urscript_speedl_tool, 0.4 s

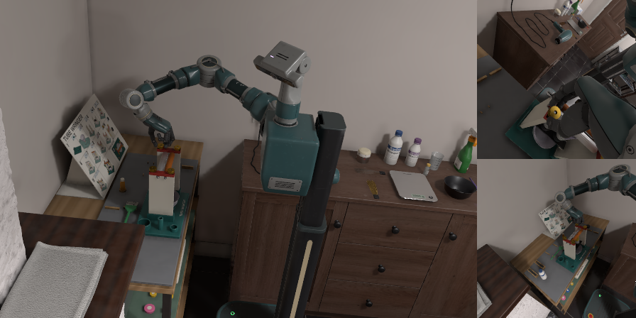R -203 935 1584, 1 100 1, 99 -1 17, 19, tips 15 29 124, 23 62 125, 6 65 126, -10 40 66, -21 39 59. Base. Camera 1194, 5 52 85, 99 -10 0

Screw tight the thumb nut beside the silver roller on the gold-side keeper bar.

speedl(in_tool([0.004, 0.001, 0.001, 0.01, -0.01, 1.77]), a=5)
rq_move(247)
set_thumb([0.000, 0.006, -0.002])
set_index([0.000, 0.000, 0.000])
set_middle([0.001, -0.004, -0.001])
set_ring([0.002, 0.000, -0.009])
set_little([0.002, 0.001, -0.009])
set_base([0.000, 0.000, 0.000])
